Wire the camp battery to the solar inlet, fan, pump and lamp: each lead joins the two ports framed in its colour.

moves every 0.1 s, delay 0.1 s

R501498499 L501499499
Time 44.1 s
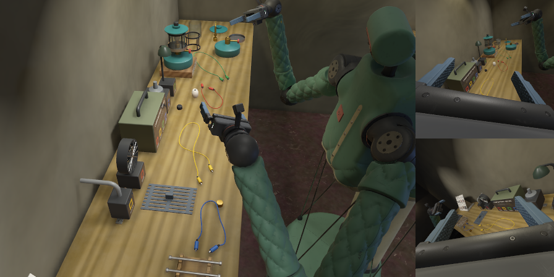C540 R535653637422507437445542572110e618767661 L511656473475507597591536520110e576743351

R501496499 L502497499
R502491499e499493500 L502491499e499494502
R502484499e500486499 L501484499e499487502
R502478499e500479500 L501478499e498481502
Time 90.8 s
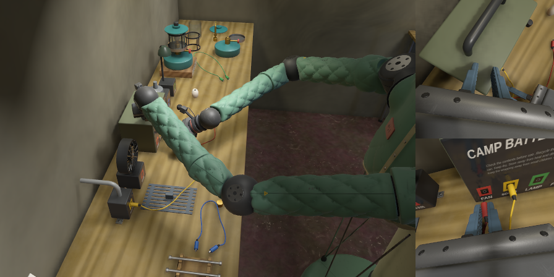C540 R457743536418557508509500600012e602696608 L439716541486581557597500524025e529690414

R497503501
L501515499
hold
hold
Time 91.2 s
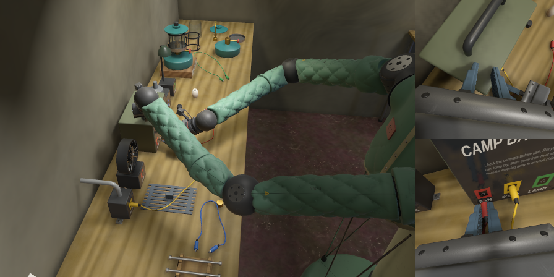C540 R455746537418557508510500600012e601697607 L439716541486581557597500524025e529690414

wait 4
R499499500
R496499500501501499500
R495498500500502498500
R495498500500501499500
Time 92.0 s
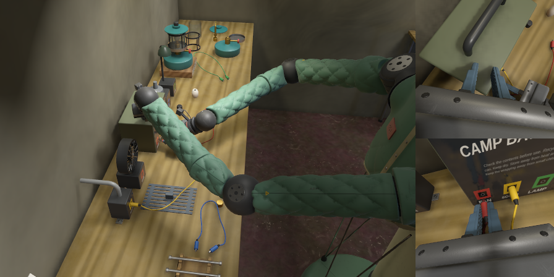C540 R454746538419557509510499599012e600697606 L439716541486581557597500524025e529690415

R495498500
R495498500e493498496
R495498500
R495498500
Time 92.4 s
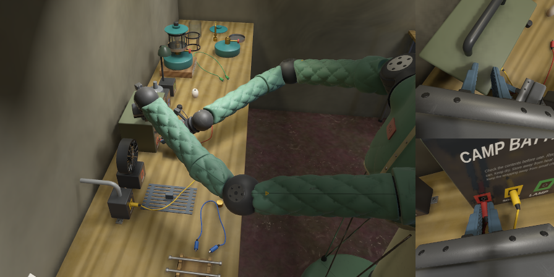C540 R451746538419558509511499599012e598697605 L439716541486581557597500524025e529690415

R495499499
R494498500
R493498500
R492498501
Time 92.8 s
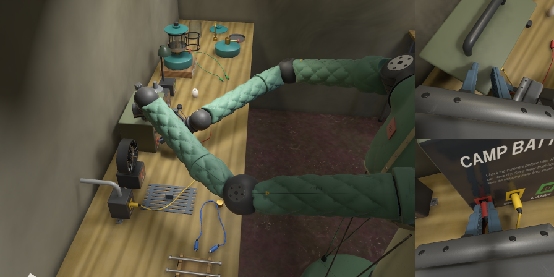C540 R450746538420559509511500599012e596696604 L439716541486581557597500524025e529690415

R491498501
R491498501
R489498501
R500499499500500500500 L500500499500500500500
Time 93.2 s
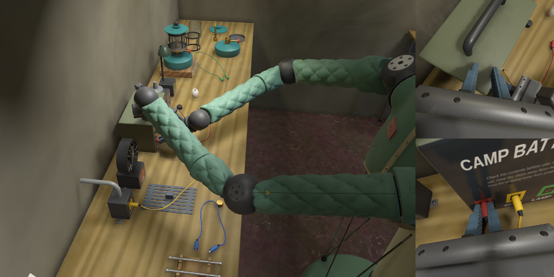C540 R448746538420559509511499599012e595697604 L439716541486581557597500524025e529690415

R500499500500500501500
hold
hold
hold
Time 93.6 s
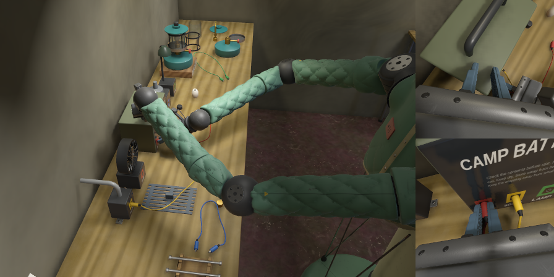C540 R448746538420559509511500599012e596697604 L438716541486580558597500524025e529690414

hold
R501498499
R503498499
hold
hold
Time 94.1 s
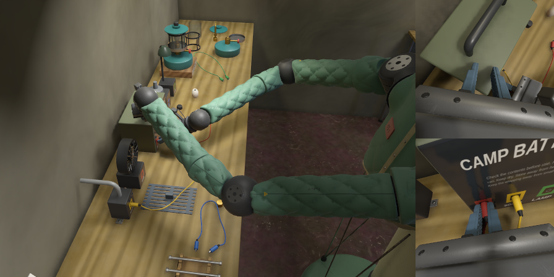C540 R448746538420559509511500599012e596697604 L438716541486581558597500524025e529690414

R501497499
hold
hold
hold
R501498499
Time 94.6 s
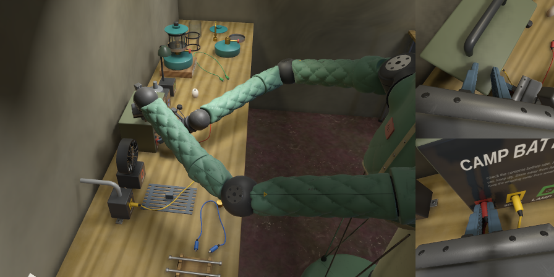C540 R448746538420559509511500599012e596697604 L438716541486581558597500524025e529690413

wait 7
R501498499500500500514
hold
hold
hold
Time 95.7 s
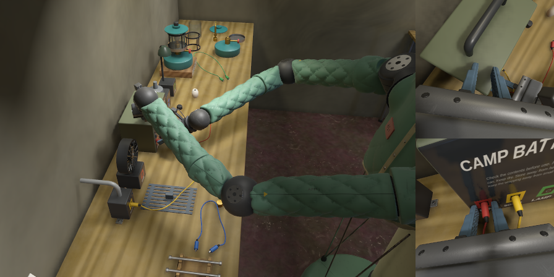C540 R449746538420559509511500599026e596697604 L438716541486581558597500524025e529690414

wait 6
R502498499
R510492498
R520484497500500501500
R528478495500499501500
R533475492501498500500 L502498499
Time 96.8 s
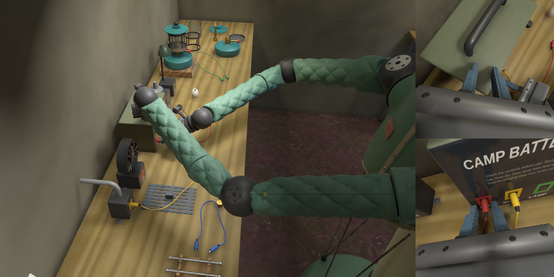C540 R453743538419559509511500599026e599696607 L438716541486581558597500524025e529690414

R537474486500493500500e516485516 L504489499
R538476480500487499500e518481518 L507476498
R538476478500484499500e519480517 L516468497501500500500
R536478478500483499500e518481515 L527470496503501501500
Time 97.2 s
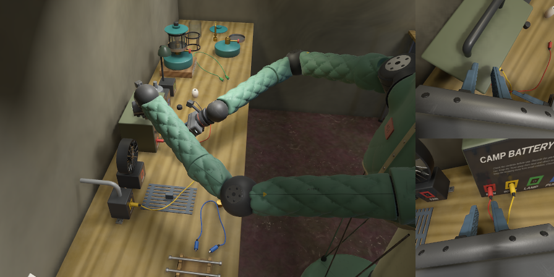C540 R468733532419559500500499600026e608689615 L440712541486581557597500524025e528689412

R536479478500482499500e518480515 L538489495505501501500
R536480477500481499500e516478514 L545510495506501501500
R536481477500482499500 L547522495507502501500
R536480478500482499500 L545522495506502501500
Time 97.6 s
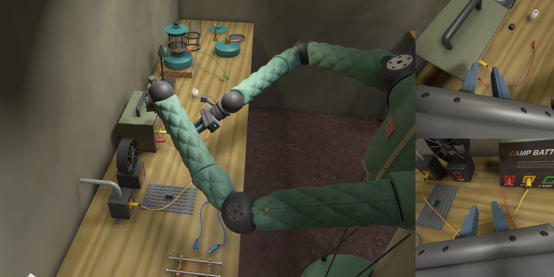C540 R484724523422560479474499597026e617679622 L455708539485577562597500523025e529698401

R537482477500482499500 L537518496504502501500
R537482476500482499500 L526511497503501500500
R538483475500482499500e509481507 L515506497
R537484475500482499500e507481506
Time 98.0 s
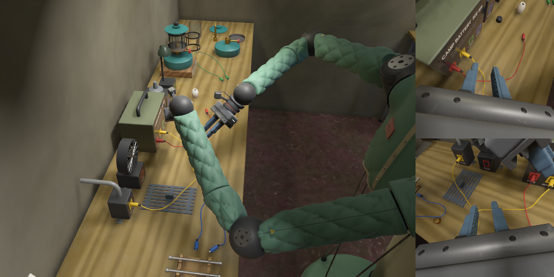C540 R500716514431561460449499586026e624671626 L471716538485572568598500521025e534711392

R537485474500482499500 L501499499
R538487472500482499500
R538488472500481499500
R538488472501482499500
